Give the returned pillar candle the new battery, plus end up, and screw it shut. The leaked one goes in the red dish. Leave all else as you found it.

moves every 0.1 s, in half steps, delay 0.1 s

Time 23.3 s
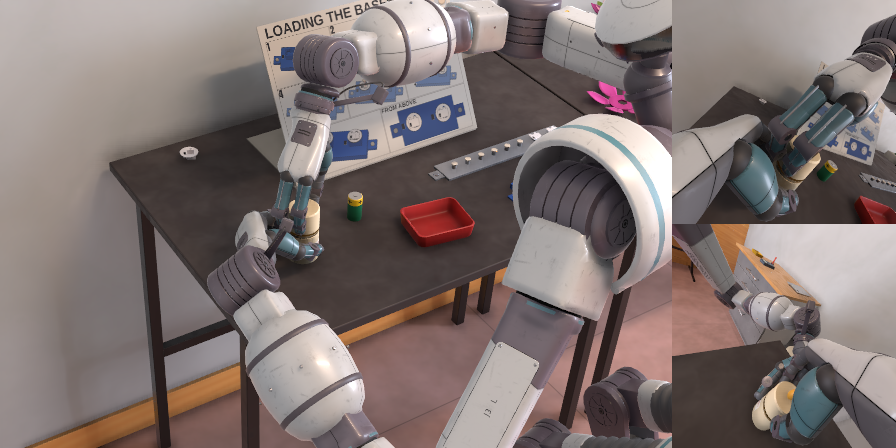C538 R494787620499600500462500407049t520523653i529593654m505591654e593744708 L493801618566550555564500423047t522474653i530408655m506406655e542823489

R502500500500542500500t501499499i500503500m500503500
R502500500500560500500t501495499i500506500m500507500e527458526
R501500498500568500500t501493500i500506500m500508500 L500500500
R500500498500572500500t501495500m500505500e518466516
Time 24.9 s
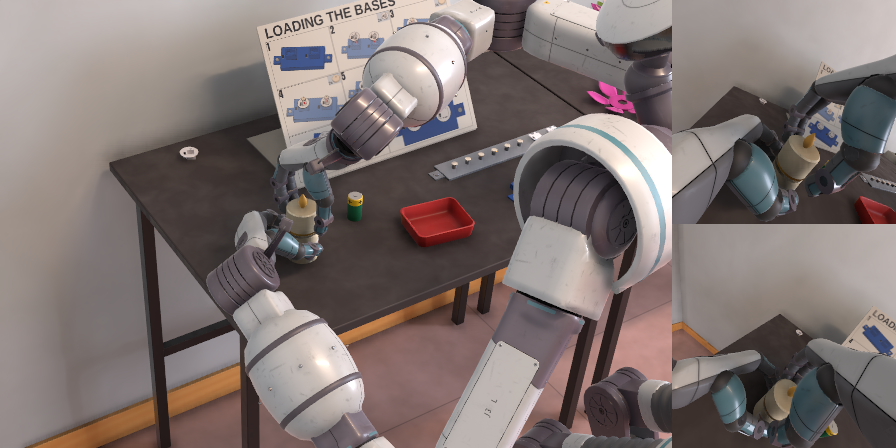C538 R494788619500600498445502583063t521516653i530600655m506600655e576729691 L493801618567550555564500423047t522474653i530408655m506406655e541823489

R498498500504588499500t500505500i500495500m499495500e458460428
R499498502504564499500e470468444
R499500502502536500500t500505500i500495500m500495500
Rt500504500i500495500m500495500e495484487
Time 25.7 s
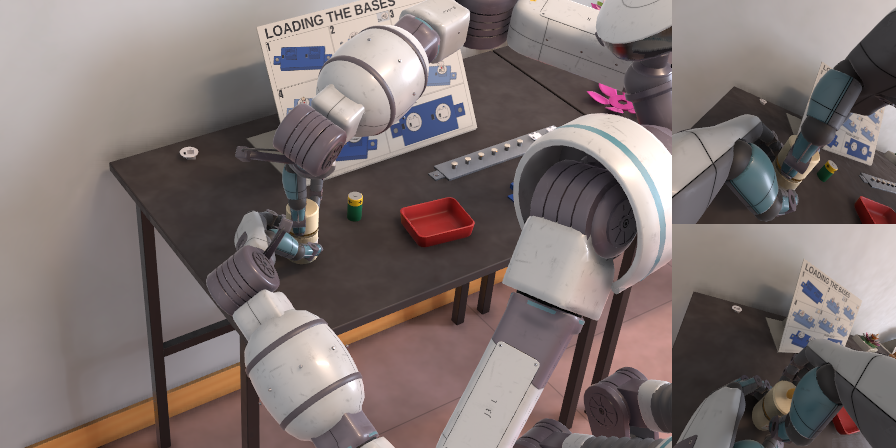C538 R493787619499600500512500599049t522523653i530593655m505591655e566718674 L493801618566550555564500423047t521474653i529408655m506406655e542823489

R502500500500444500500t501522496i499483497m501493498
R502500500498420500500t501525494i499482496m501492497
R501500498498402500500t501524495m500491498e549500577
R503500497498394500500t501522496i500483497e559534591
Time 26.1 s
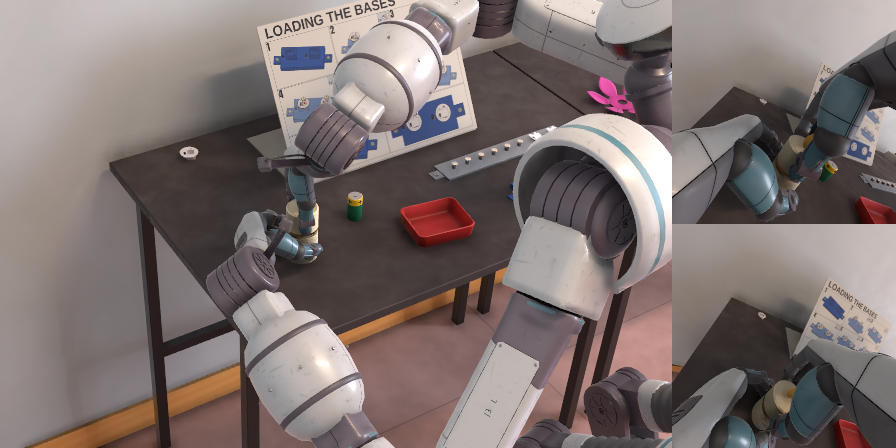C538 R493787619500600500475500597046t522525653i530592654m506590654e570715681 L493801618566550555564500423047t521474653i529408655m506406655e542823489

R504500499498394500500t501520496i500484497m500492498e569548597
R504500499498394500500t501518496i500485497m501493498
R503500497496392501500t501516497i500487498e575518581
R503500497496400501500t501514498i500488498m501494499
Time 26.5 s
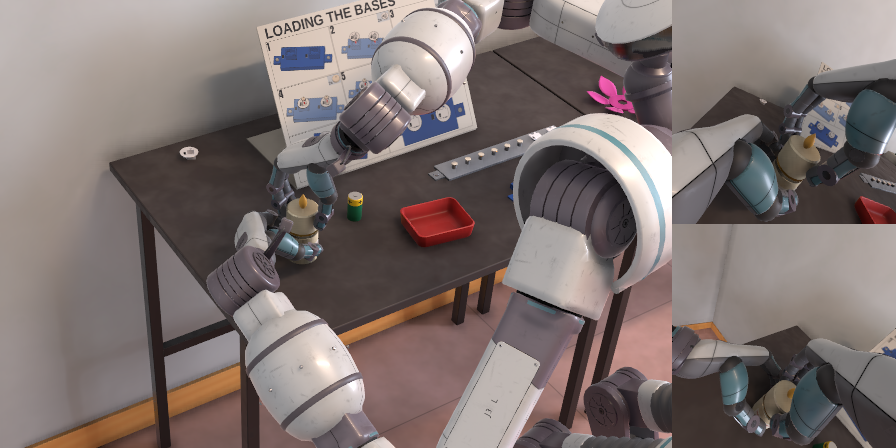C538 R494787619501600501414500551046t521526653i530592654m505590654e584721699 L493801618566550555564500423047t521474653i529408655m506406655e542823489

R504500499496410499500t502513498i500489498
R502500500496416499500t502512498m500494499e547518542
R501500498496424499500t502511498
R501500498496430499500i499490499
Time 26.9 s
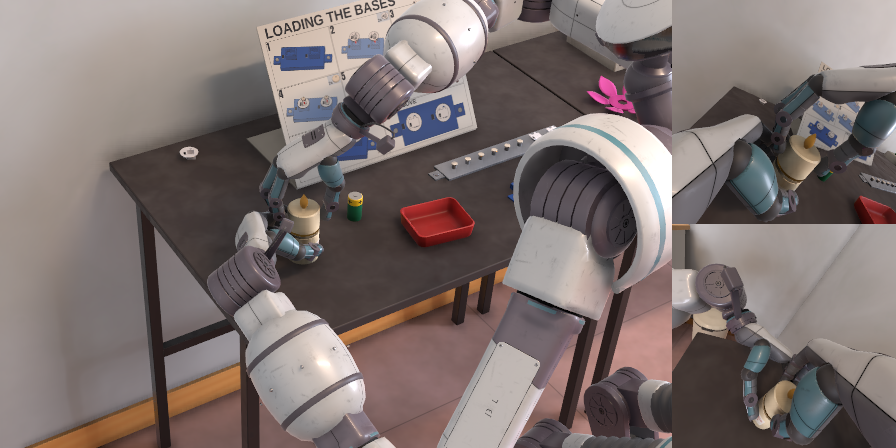C538 R494787619500600502401500483046t520525653i530592654m506591655e596724710 L493801618566550555564500423047t521475653i529408655m506406655e542823489

R501500498496432499500m501495499
R502500500496432499500
R502500500498434499500
R500500498500434498500t503509499i500493499m500496499e482570484
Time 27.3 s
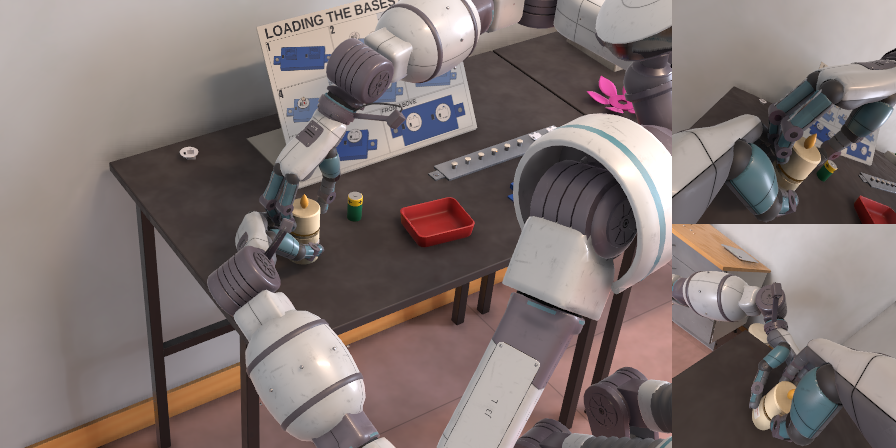C538 R494787619499600501423500437047t520524653i530592655m505591655e598730713 L493801618566550555564500423047t521475653i529409655m506406655e542823489

R500500498500440498500t501504500i500497500m500498500e476572477
R500500500499448496500t499500500i500501500m500501500
R501498498499464496500t499500500
R501500498500482498500i500501500m500501500
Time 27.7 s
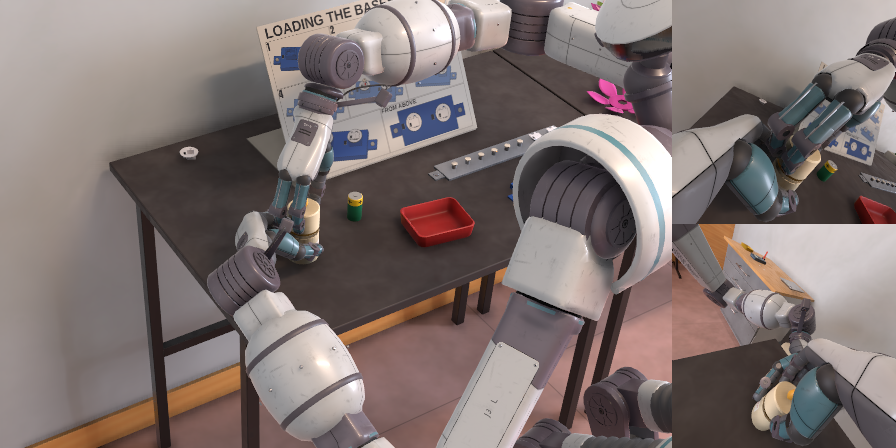C538 R494787620499600500457500409048t520523653i530592655m505591655e594742709 L493801618566550555564500423047t521475653i529408655m506406655e542823489

R501500498500514500500t501500500i500501500m500501500
R500500500500544500500t501499500i500503500m500503500
R502500500500560500500t502495500i500506500m500508500e527458526
R502500500500568500500t502493500i500506500m500508500
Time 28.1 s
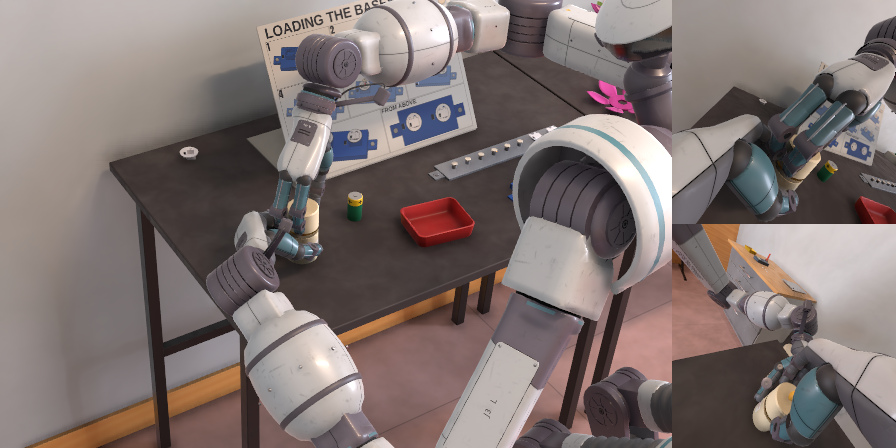C538 R494787619500600500451500413052t520522653i530594655m505593655e595742710 L493801618567550555564500423047t521474653i529408655m506406655e542823489

R500500500500572500500t501495500m500505500e518468516
R500500498498572500500
R500500498500572502500
R498498500500572502500
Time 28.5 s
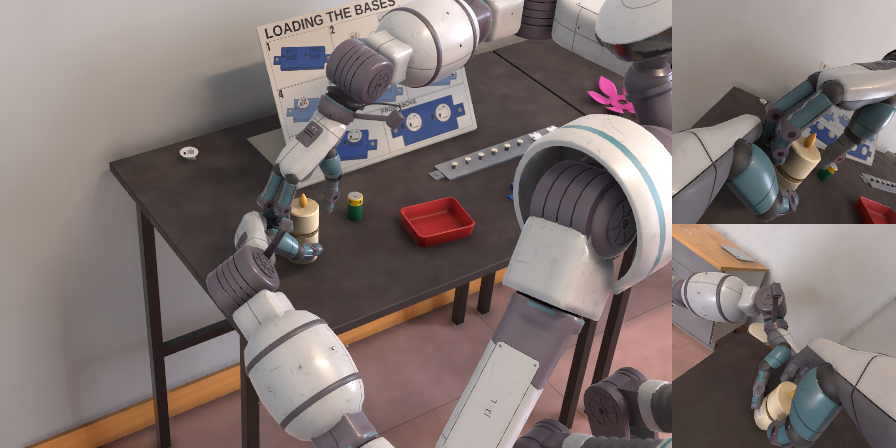C538 R494787619501600500414501449064t521516653i530600655m505600655e598734713 L493801618567550555564500423047t521474653i529408655m506406655e542823489

R498498499500576502500
R498500500502582501500
R498500499502588501500t500501500e447482453
R496500499502598500500
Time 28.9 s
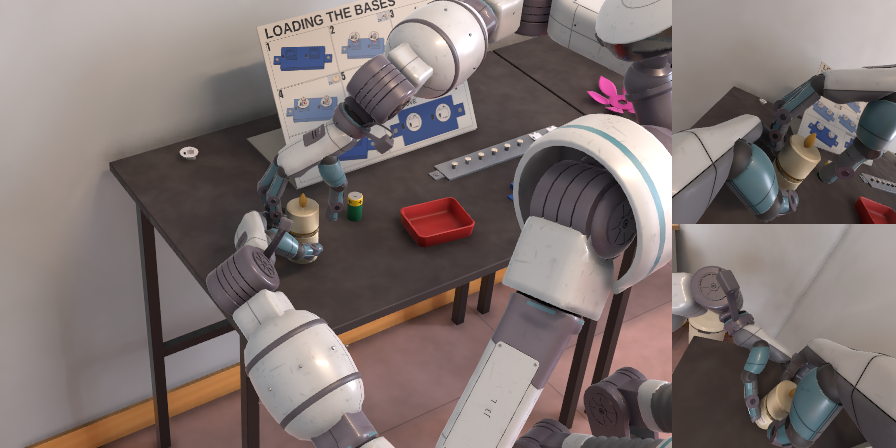C538 R494787619501600499400501503064t521516653i530600655m505600655e594731709 L493801618567550555564500423047t521474653i529408655m506406655e541823489

R496500499502606500500e423490422
R496500499504610501500
R498500499504612501500e424480407
R498500500504612499500e431432401
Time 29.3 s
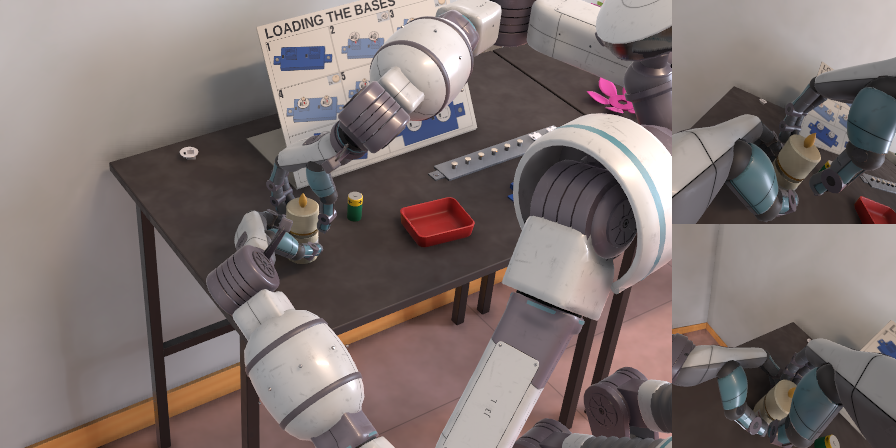C538 R494787619500600498430501572063t521517653i530600655m505600655e579730695 L493801618567550555564500423047t521474653i529408655m506406655e542823489

R497498503504606499500t500502500i500498500m501497500e443442411
R498496500504586499500t500505500i500495500m501494500e458470428
R500500502503560497500e473474449
R499498502501532498500t500504500i500494500m500494500
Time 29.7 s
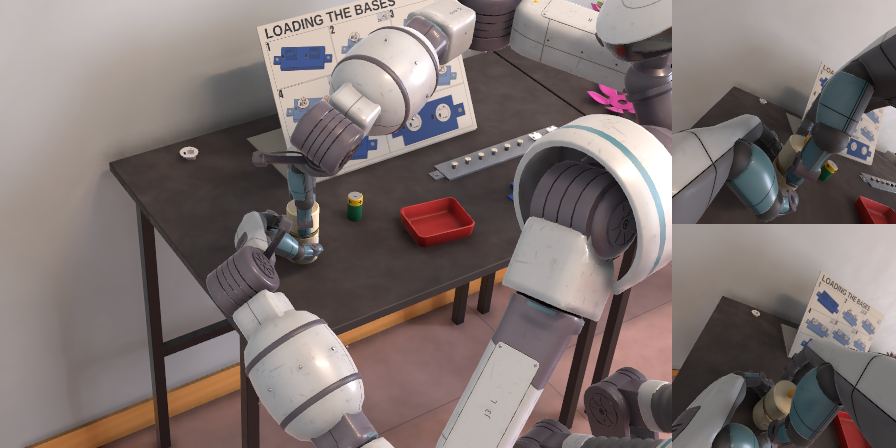C538 R493787619499600499498501600059t521518653i530598655m506597655e568722678 L493801618567550555564500423047t521474653i529408655m506406655e542823489

Rt500504500i500494500m500495500
Rt500504500
Rt500504500i500500499
R500500500502494500500t500505499i500495499m500497499
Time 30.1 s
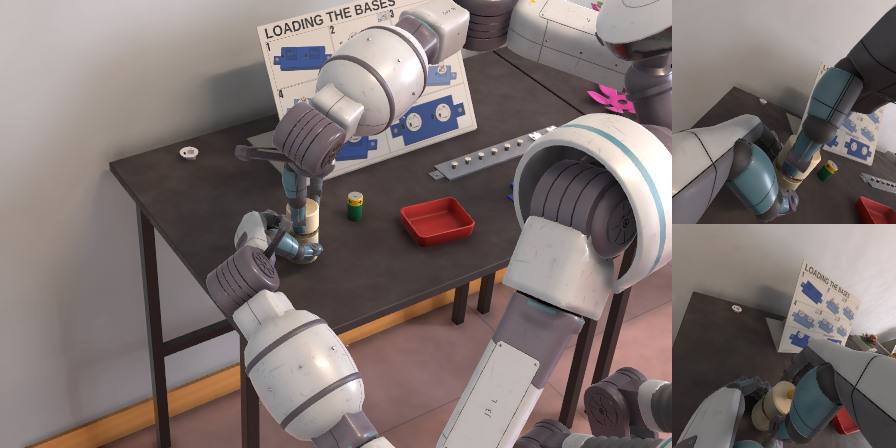C538 R493787619500600500512500599049t521523653i530593655m506591655e566719674 L493801618567550555564500423047t521474653i529408655m506406655e542823489

R500502500500470500500t501514498i500488498m500494498e509476512
R502502500500442500500t502522495i500482497m500492497
R502500500500416500500t501520496i500484497
R501500498498400499500m500493498e550508578
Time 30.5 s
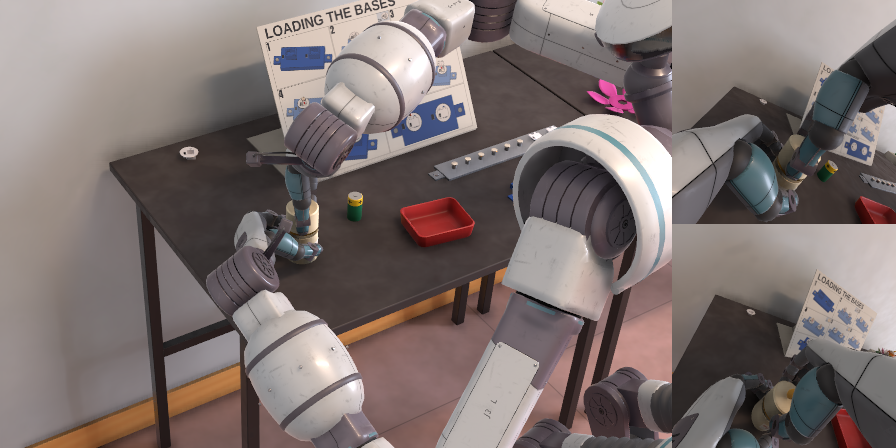C538 R493787619500600500490500600046t522524653i530591655m506590654e569715678 L493801618566550555564500423047t521474653i529408655m506406655e542823489

R503500497498394499500t501517497i499487498e559542593
R504500499498394500500t501514498i499488498m500494499e569550597
R504500499496394501500t501513498i499489498m500495499
R503500497496394501500t501511498i500490498e575518581
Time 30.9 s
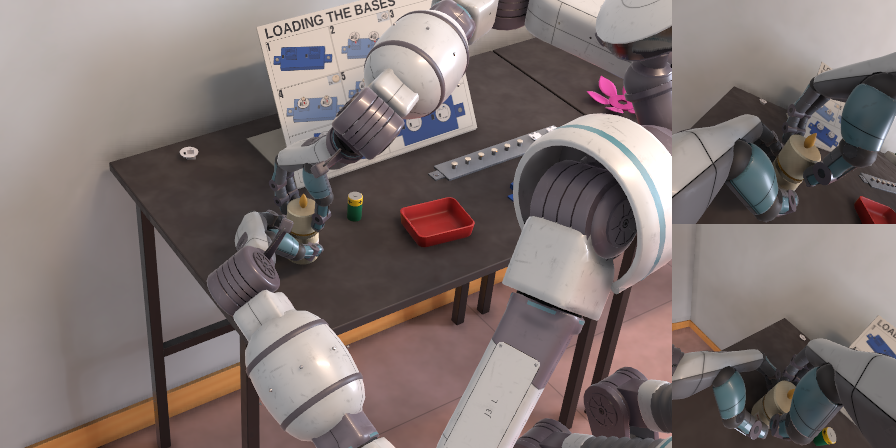C538 R494787619501600501424500565046t521525653i530592655m506590654e580720695 L493801618566550555564500423047t521475653i529408655m506406655e542823489

R503500497496400501500t500510499
R504500499496410499500t501509499i500491499m501496499
R504500499496418499500t501508499i500492499e544518539
R502500500496426499500
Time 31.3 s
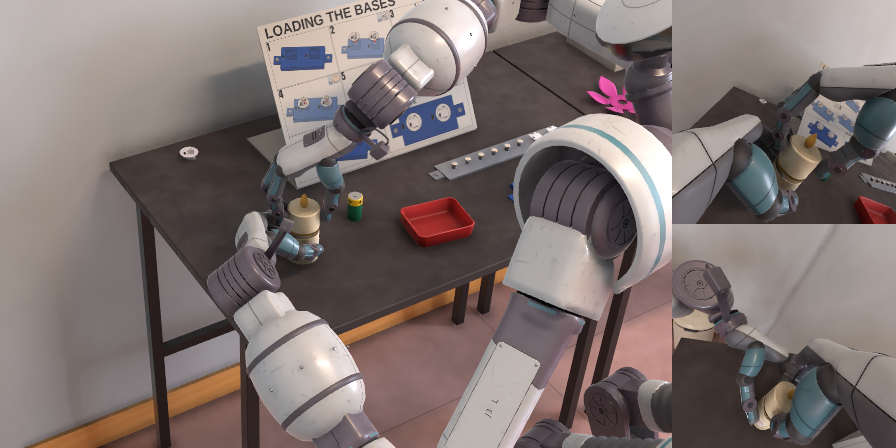C538 R494787619500600502400500496046t520524653i530592655m505590655e594723709 L493801618566550555564500423047t521475653i529409655m506406655e542823489

R502500500496430499500t502507499
R502500500496432499500
R500500500498432499500
R500500498498432499500i500493499
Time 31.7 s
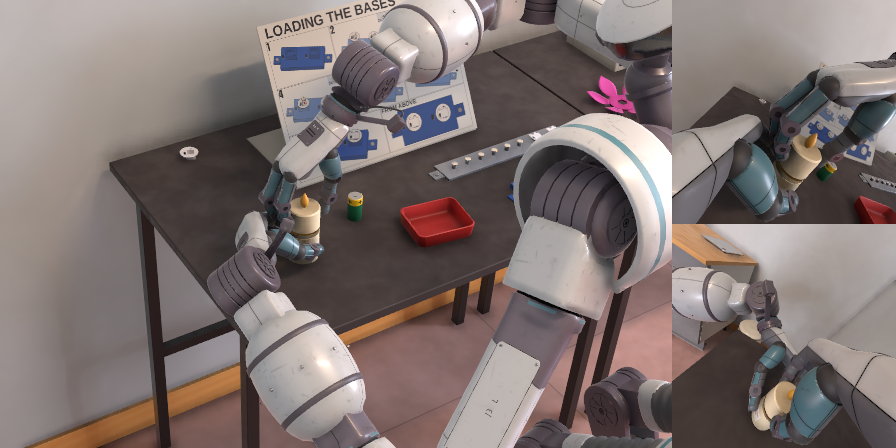C538 R494786619499600501416500446047t520524653i530592655m506590655e598727713 L493801618566550555564500423047t521475653i529409655m506406655e542823489

R500500498497434497500t501506499i500495499m500497499e482578484
R502500500500440498500t500502500i500499500m500499500
R502500500500450498500t500501500i500501500m500501500
R502500500500468498500t501500500i500501500m500501500
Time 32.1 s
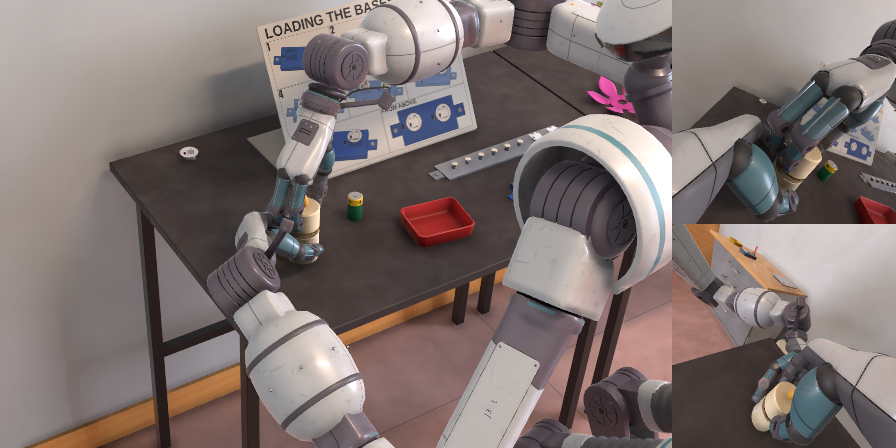C538 R494787619499600500451499413047t520523653i530591655m506590654e595741710 L493801618566550555564500423047t521475653i529409655m506407655e542823489

Rt501500500i500502500m500502500
R500500498501520498500t501499500 Lt504472493i500517496m500508498
R500500498501548498500t500497500i500504500m500504500
R502500500500564500500t501494500i500506500m500507500
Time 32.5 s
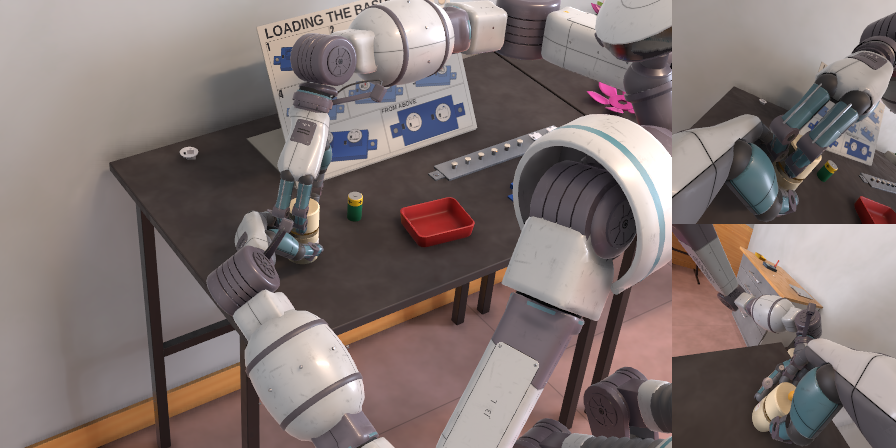C538 R494787619500600500459500409051t520521653i530593655m506592655e593742708 L493801618566550555564500423047t521475653i530408655m506406655e542823489

R502500500500570502500t501494500i500506500m500507500
R500500500500572502500t501497500e518470516
R500498498498572500500
R498500500498572500500
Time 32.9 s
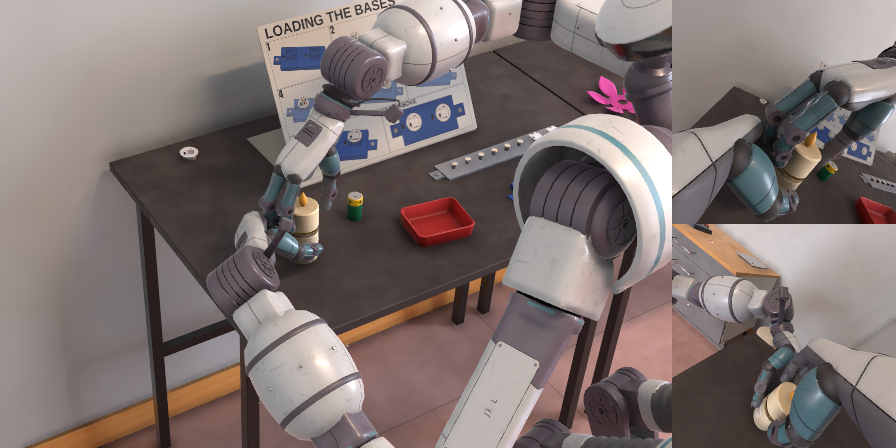C538 R494787619500600501420501440063t521516653i530599655m505599655e598735713 L493801618567550555564500423047t522475653i530408655m506406655e542823489

R498500500500572502500
R500500498502578501500
R498498499502584501500e461480468
R496498499502590501500
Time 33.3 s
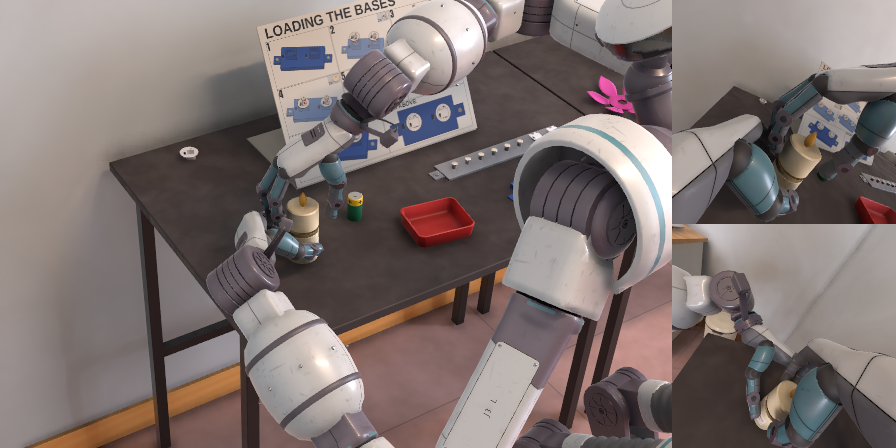C538 R494787619501600499400501490063t521516653i530600655m506600655e595732711 L493801618567550555564500423047t522475653i530408655m506406655e541823489

R496500501502600501500e433484436
R496500501502608501500
R496498501504612499500e421502410
R498500499504612499500e423468401
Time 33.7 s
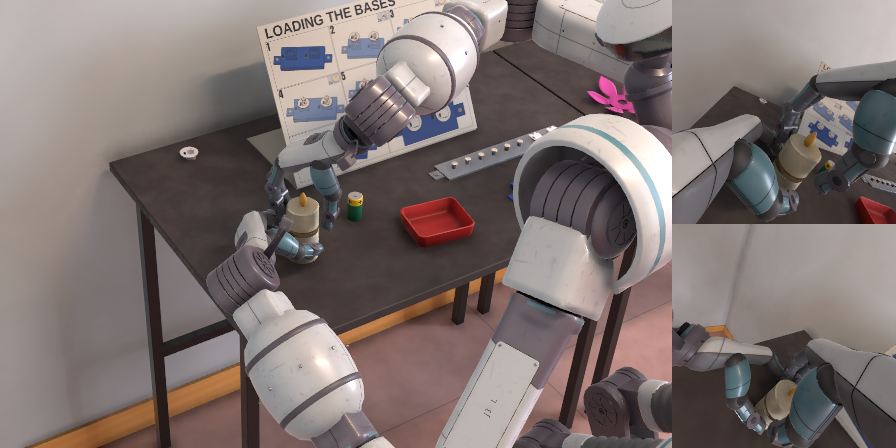C538 R494787619500600498419501559063t521516653i530600655m506600655e583730699 L493801618567550555564500423047t522475653i530408655m506406655e541823489

R496500499504612499500e433424401
R496498501504602499500t500504500i500497500m500497500e446450414
R499496502504582499500t500506500i500494500m500495500e461474433
R499500504504556499500t500506500i500495500m500495500e477474454
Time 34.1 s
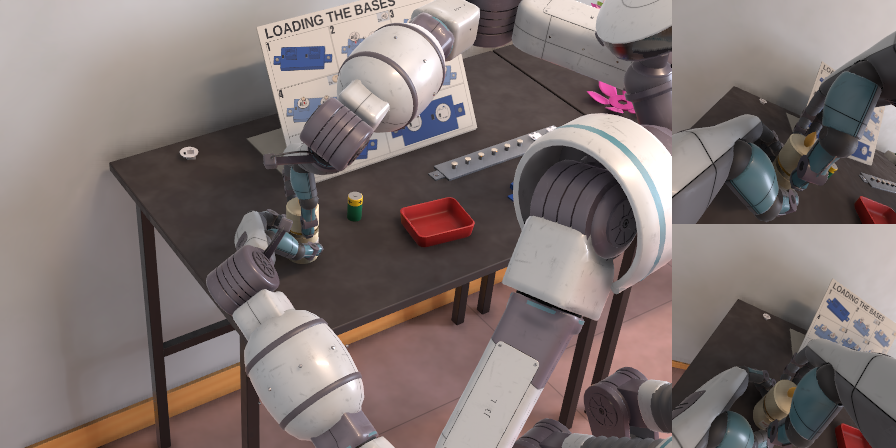C538 R493787619499600498487502599062t521517653i530599655m506599655e569722680 L493801618567550555564500423047t522475653i530408655m506406655e542823489

R499498502504526499500t500505500i500495500m500495500
Rt500504500i500495500m500495500
Rt500504500i500499500m500495500
R500500500500500500500t500502500i500498500m500499500
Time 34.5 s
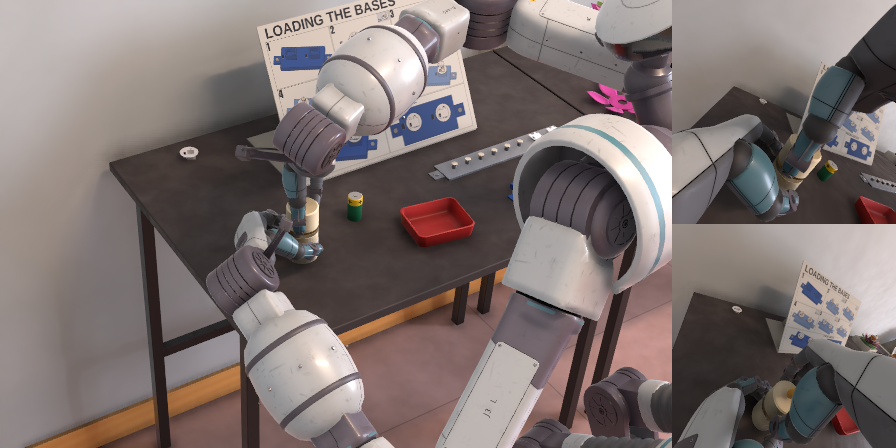C538 R493787619500600500512500599050t521523653i530594655m506593655e566719674 L493801618567550555564500423047t522475653i530408655m506406655e542823489

R500500500500490500500t501512498i500491499m500497499
R500500500500466500500t502521496i500485497m500494498
R502500500500438500500e525466535
R502500500500412498500t501519496i499484497m501492498
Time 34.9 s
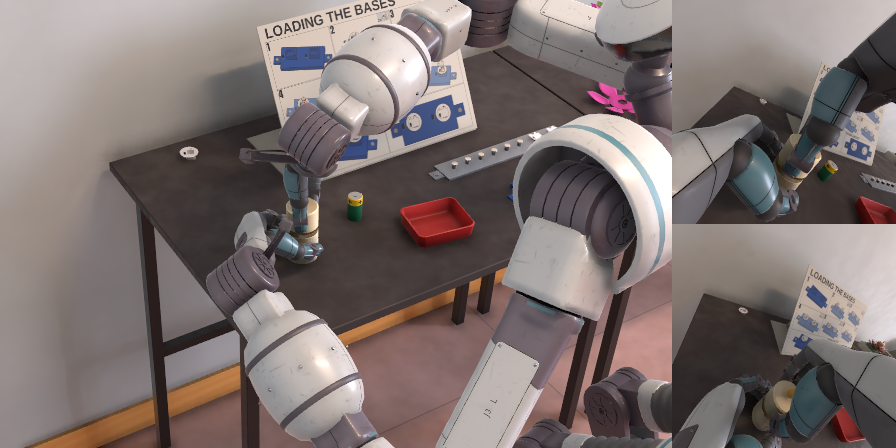C538 R493787619500600500501500600046t522525653i530593655m505591654e567717676 L493801618567550555564500423047t522475653i530408655m506406655e542823489

R502500500498398499500t500516497i499487498m501494499e553508582 L500500502500500500500
R504500499498394500500t500515497i499488498e563552598 L500500502
R504500499496394501500t500512498i500489498m500495499
R504500499496392501500t500511498i500490498m500495499
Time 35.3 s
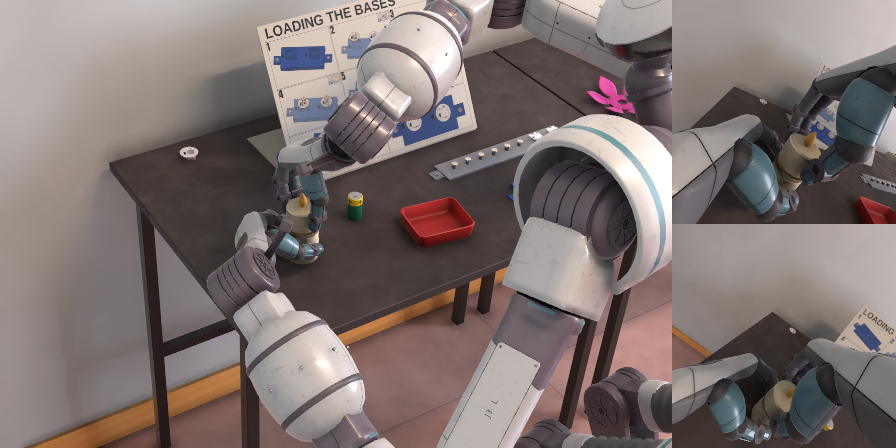C538 R494786619501600501435500576046t522526653i530593655m506591655e577718691 L493801618566550556564500423047t522475653i530409655m506407655e542823489

R503500497496394501500t500510499
R503500497496404501500i500491499m501496499e565524565
R502500500496412501500t501509499
R502500500496418499500e539516534
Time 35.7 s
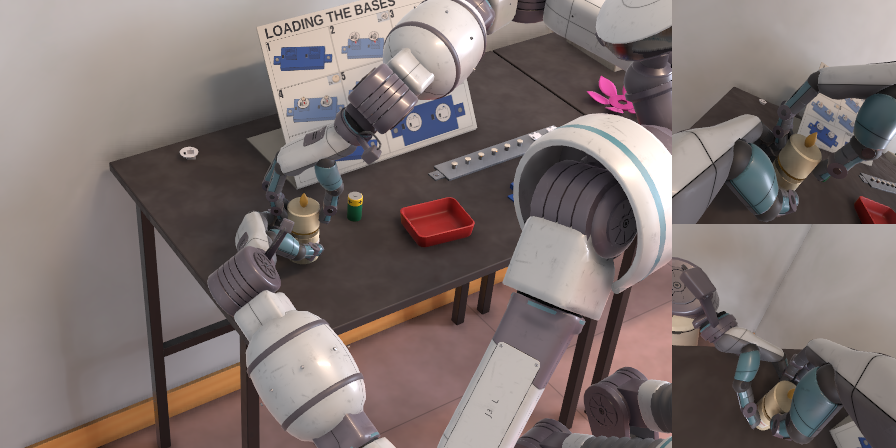C538 R494786619500600502400500510046t520525653i530592655m505591655e592722707 L493801618566550556564500423047t522475653i530409655m506407655e542823489

R502500500496426499500t502508499i499492499
R501500498496432499500t502507499i499493499m500497499
R500500498496432499500t502506499i499494499
R500500500498432499500
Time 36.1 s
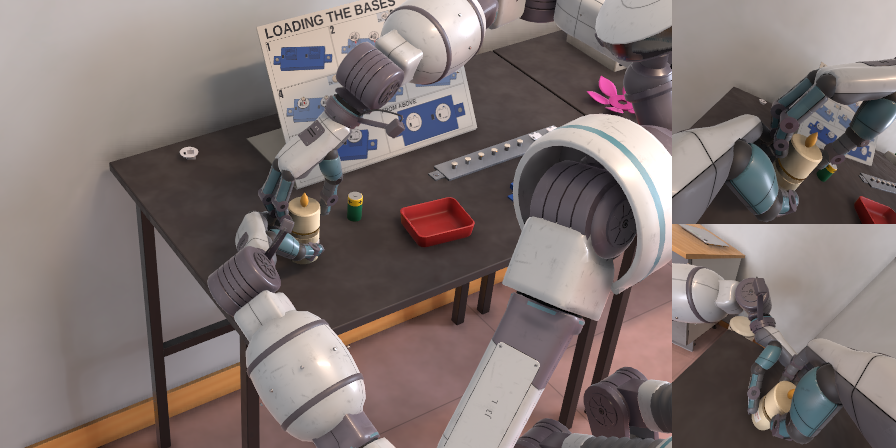C538 R494786619500600501411500455047t520525654i530592655m506591655e598726713 L493801618566550556564500423047t522475653i530409655m506407655e542823489

R500500500498432499500
R500500498498434499500t501505500i500496500m500498500
R500500500500442498500t500501500i500499500m500499500
R500498500500454500500t499500500i500501500m500501500
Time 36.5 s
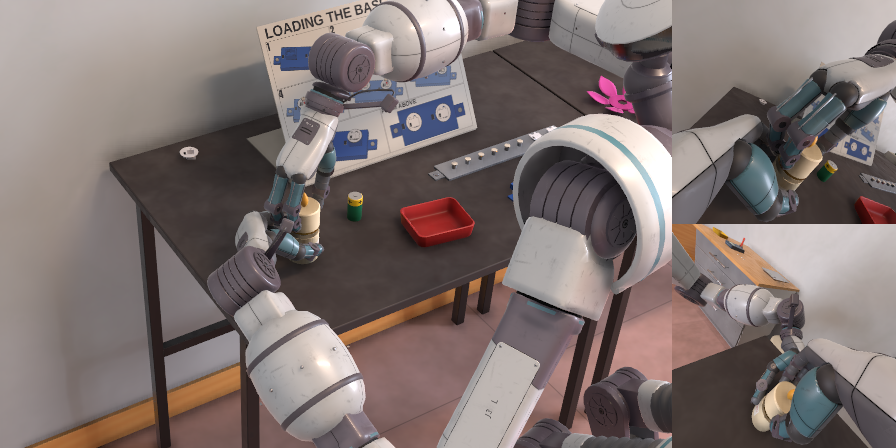C538 R494786619500600500444500417047t520524654i529592655m505590654e596736711 L493801618566550556564500423047t522475653i530409655m506407655e542823489

R500500500500472500500t500500499i500502500
R502500500501494498500i500502500m500502500
R500500500501526498500t500499500i500502500
R500500500500552500500t500497500i500504500m500504500
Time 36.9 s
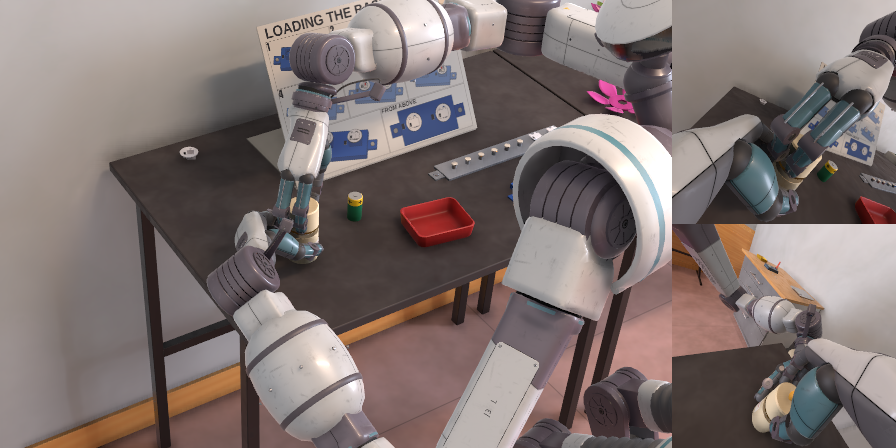C538 R494786619500600500463500407050t520522653i529593655m505592655e593741708 L493801618566550555564500423047t522475653i530409655m506407655e542823489

R502500500500564502500t501493500i500507500m500508500 L500500500
R502500500500568502500t501494500i500505500
R501500498500568500500t501497500e515470513
R500500498500572500500m501501500e505514503
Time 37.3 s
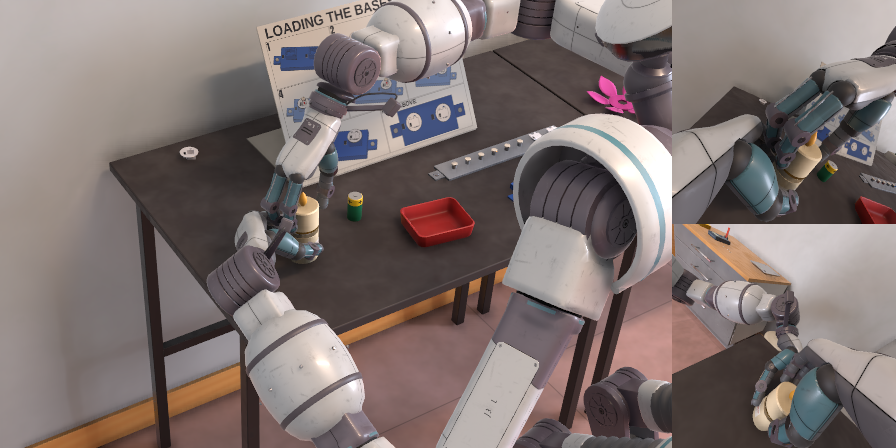C538 R494786619500600500427501431062t521517653i529599655m505599655e598733712 L493801618566550555564500423047t522475653i530408655m506407655e542823489

R498500499500576502500
R498500499500578502500
R498498499502582501500
R498500499502586501500
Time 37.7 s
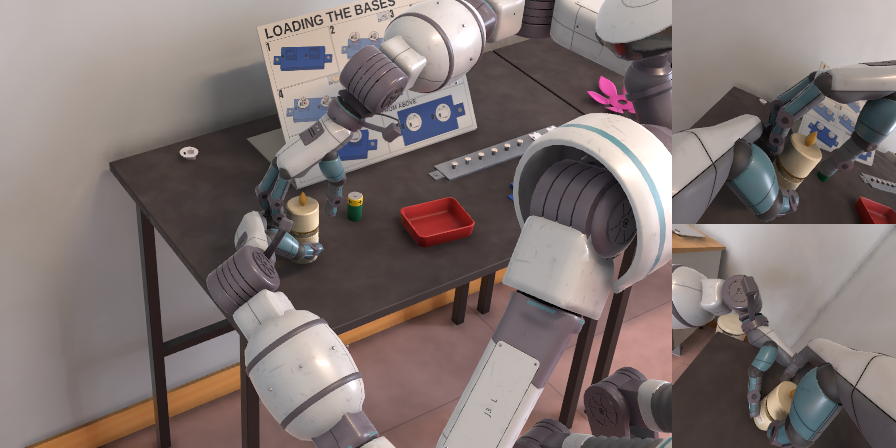C538 R494786619501600499402501480064t521516653i529600655m506600655e596733711 L493801618566550555564500423047t522475653i530408655m506407655e542823489

R498500499502594501500e442490448
R496500501502604501500
R496498501504608501500e423494418
R496500499504606501500e423484410
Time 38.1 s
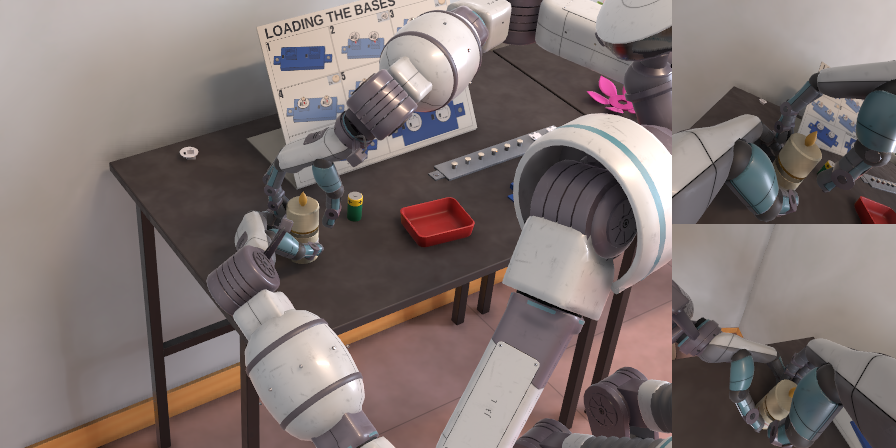C538 R494786619501600498412501548064t521516653i529600655m506600655e585733701 L493801618566550555564500423047t522475653i530408655m506407655e542823489

R498500499504606499500e431438410
R498500500504608499500e435416402
R497496503506598499500t500504500i500496500m500496500e448436412
R499496502504578499500t500505500i500495500m500493500e464468435
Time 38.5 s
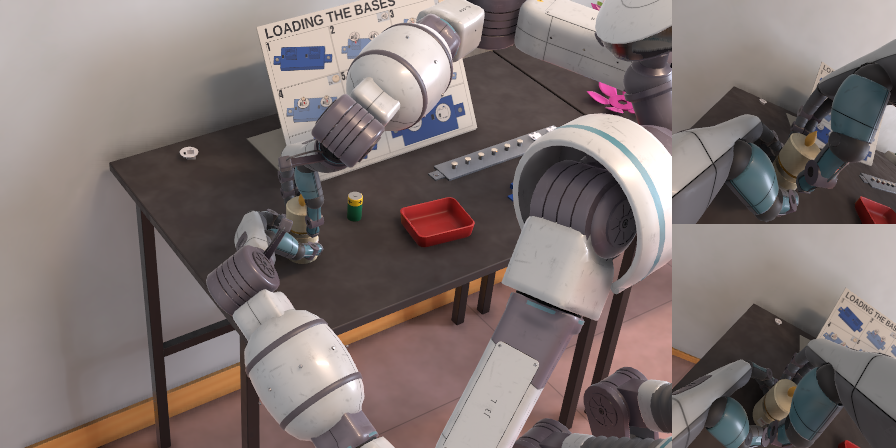C538 R494787619500600498473502596064t521516653i529600655m506600655e571723683 L493801618566550555564500423047t522475653i530408655m506407655e542823489

R499498502502550500500t500505500i500495500m500495500e480482462
R499498502502522500500t500504500i500495500m500495500
Rt500504500i500498500m500495500
Rt500504500i501500500
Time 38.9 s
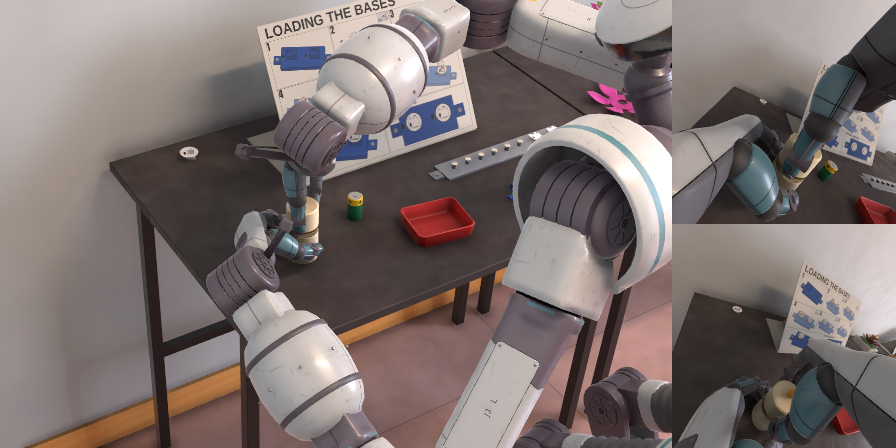C538 R493786619500600500513500599053t521521653i529595655m506594655e566718674 L493801618566550555564500423047t522475653i530408655m506407655e542823489

Rt500504500i500501500
R500502498500484500500i500495499m500498499
R500502498500458500500t501514498i500488498m500495498e516478523
R502500500500430500500t501522495i500482496m500491497
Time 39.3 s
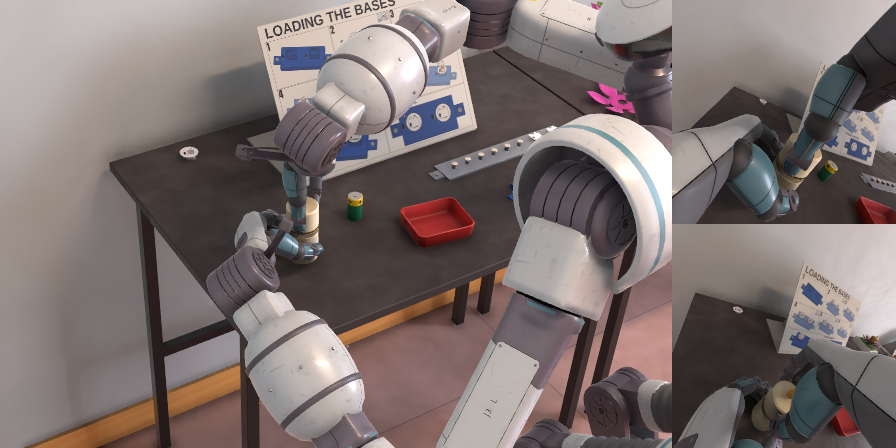C538 R493786619500600500508500600049t522524653i530594655m506591655e566718675 L493801618566550555564500423047t522475653i530408655m506407655e542823489

R502500500500408498500i500484497
R504500499498396499500m500491498e559508589
R504500499498390500500t501519496m500492498
R504500499496390501500t501517497i499486498e574510591
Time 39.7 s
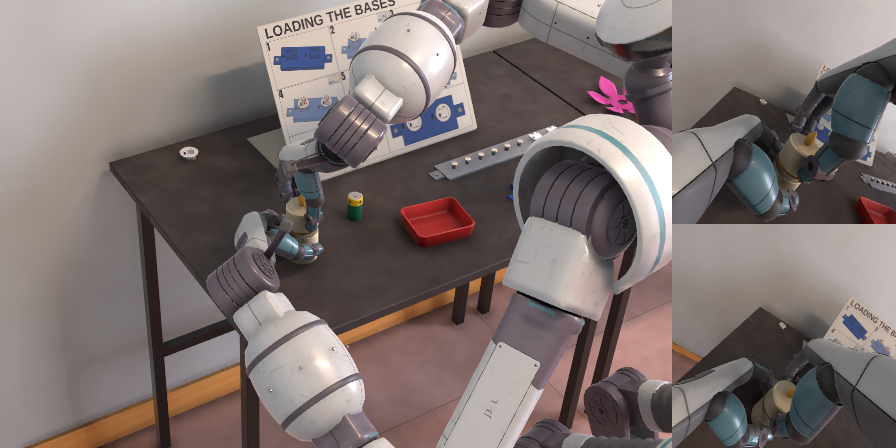C538 R493786619501600501447500585045t522526653i530592654m506590654e575714687 L493801618566550556564500423047t522475653i530409655m506407655e542823489

R504500499496390501500t500516497i499487498m501493499
R504500499496396501500t500514497i499488498e575518579
R504500499496406501500t500513498i500489499m501494499
R502500500496416499500t501511498i500490498e548516544
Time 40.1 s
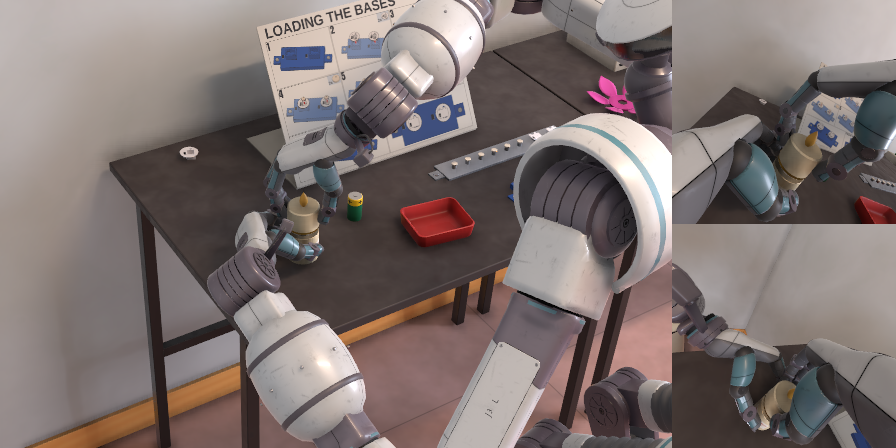C538 R494786619500600502402500520046t521525653i530592655m505590655e590716705 L493801618566550556564500423047t522475653i530409655m506407655e542823489

R502500500496424499500t501510499i500491499m501494499
R502500500496430499500t501509499i500492499m501495499
R502500500496434499500
R500500500498436499500t501509499i500493499
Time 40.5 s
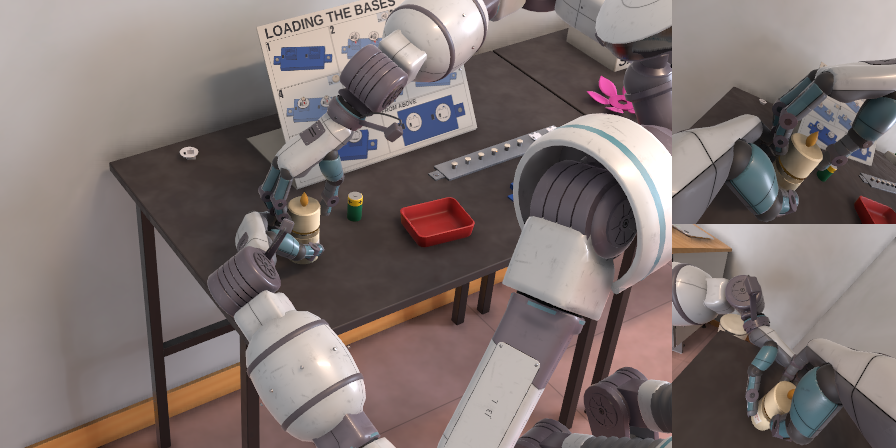C538 R494786619499600501407500463047t521524653i530592655m506590655e598720712 L493801618566550556564500423047t522475653i530409655m506407655e542823489

R500500498498436499500t501508499m500496499
R500500498498436499500i499494499e486574491
R500500500500438498500t502508499e477600481
R500502502500442498500
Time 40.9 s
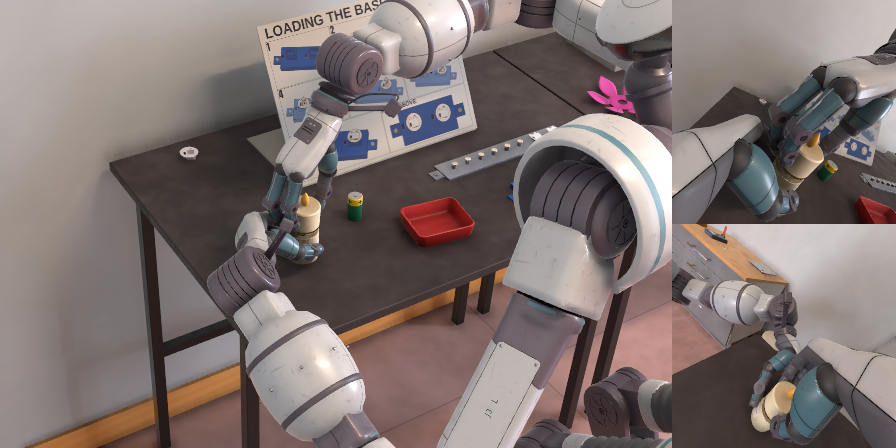C538 R494786619499600500435500424047t520524653i530592655m506590654e597731712 L493801618566550555564500423047t522475653i530409655m506407655e542823489

R500502500500450498500
R500498498500470498500t502509498
R500496498
R500496500
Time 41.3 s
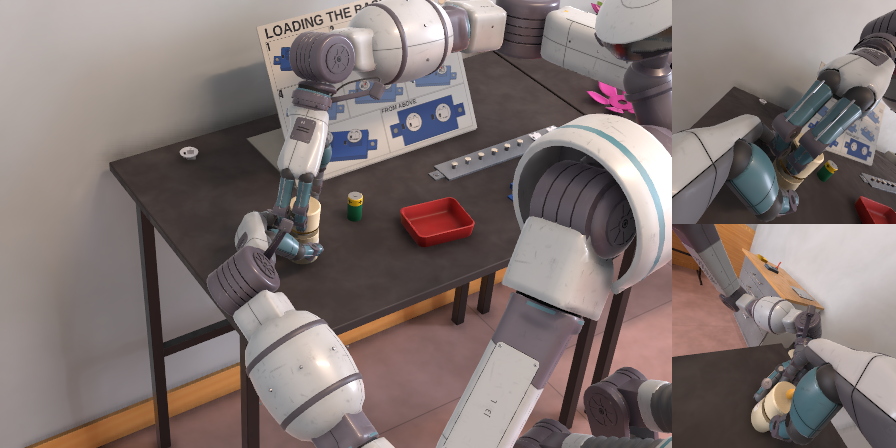C538 R494786619500600499465499406047t521523653i529591655m506589654e592743707 L493801618566550555564500423047t522475653i530409655m506407655e542823489

R500496502502502500500t501512498i500493499
Rt500513498i500492499m500496499
Rt500514498i500491498
hold
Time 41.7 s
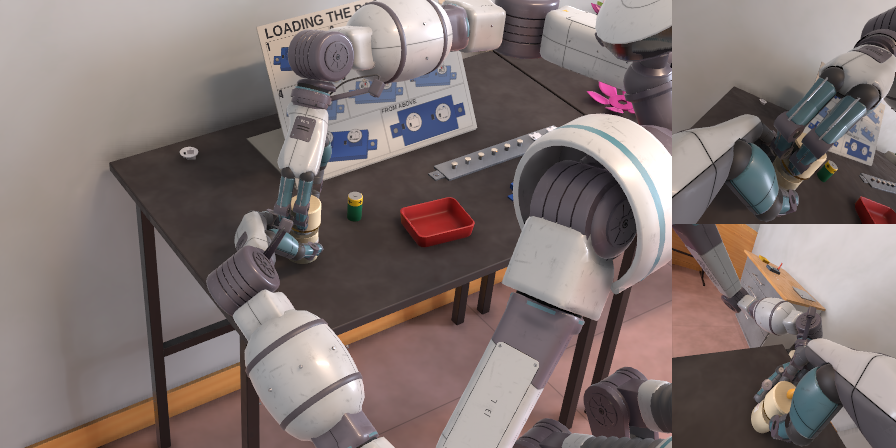C538 R494785619500600500466500406047t522524653i530592655m506589654e592742707 L493801618566550555564500423047t522475653i530408655m506407655e542823489

hold
R497476503
R497452503
R505436495e498462500
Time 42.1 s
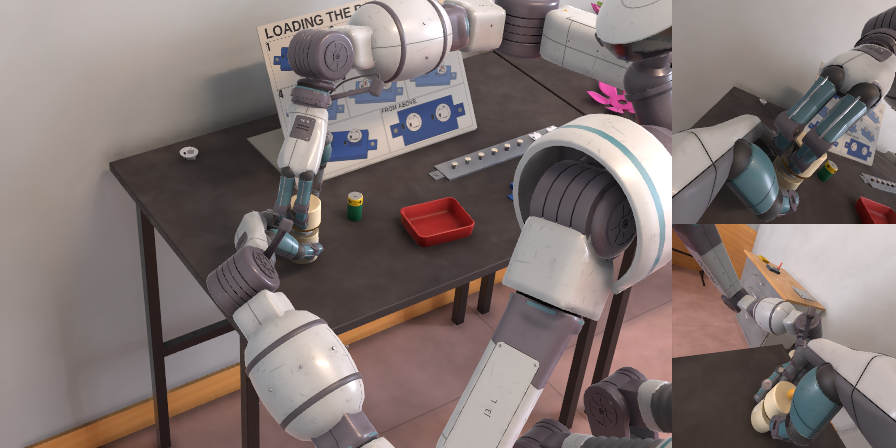C538 R494783619500600500465500406046t521524653i530591654m505589654e592741707 L493801618566550555564500423047t522475653i530409655m506407655e542823489

R521442485e503462505
R546482468e513486513
R566530457e521514518
R573556452e523526517
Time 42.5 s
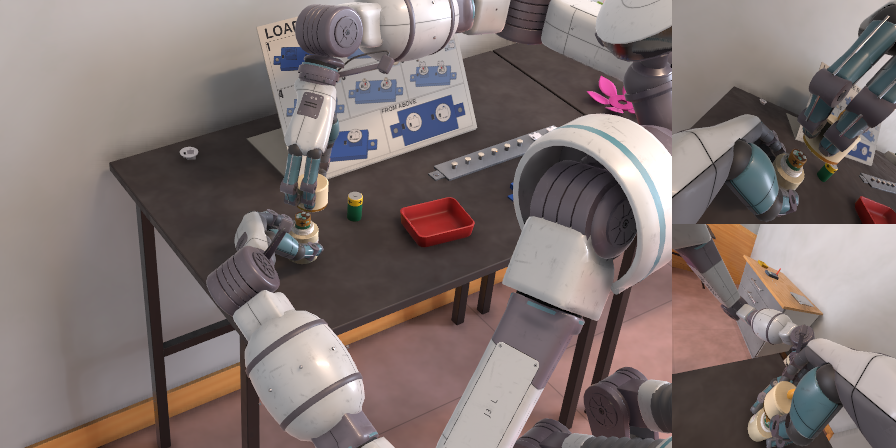C538 R499773616500600500465500406046t521524653i530591654m505589654e593735708 L493801618566550555564500423047t522475653i530408655m506407655e542823489

R569560452e520528514
R551566465e517532510
R532572478e512538505
R514570490e509540502
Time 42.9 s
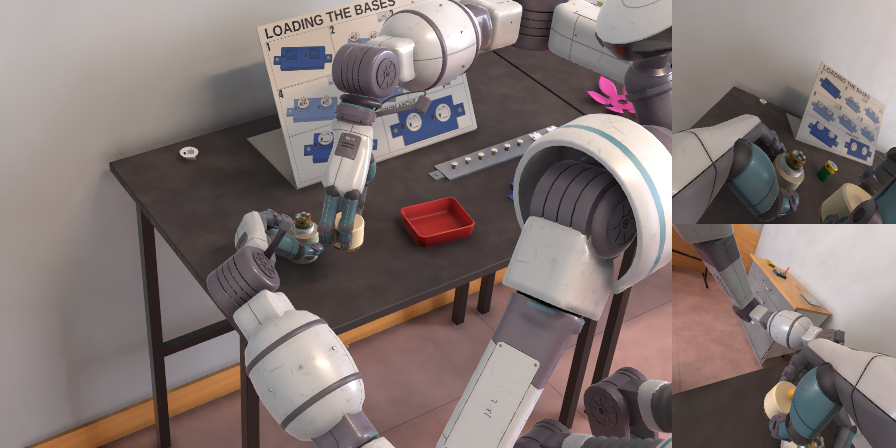C538 R513786606500600501465500406046t521524653i530591654m505589654e597741712 L493801618566550555564500423047t522475653i530408655m506407655e542823489

R503564497e506538499
R500550500e503530497
R500534500t500510499i500494499e504520499 Lt502472493i499517496m501508498
R500516502t500503500i500498500m500499500e502508500
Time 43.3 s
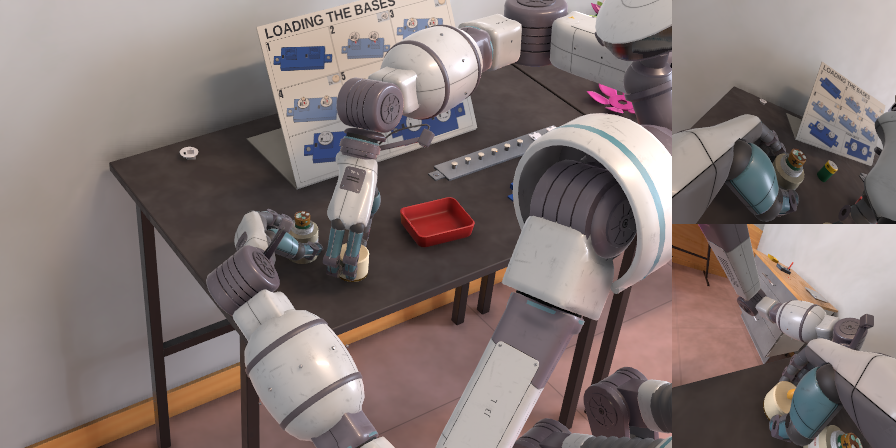C538 R514800605500600500465500406046t521524653i530591654m505589654e599749712 L493801618566550555564500423047t522475653i530408655m506407655e542823489

Rt500499500i500501500m500501500
R500500500
Ri500501500m500501500
Rt500499500i500501500m500501500
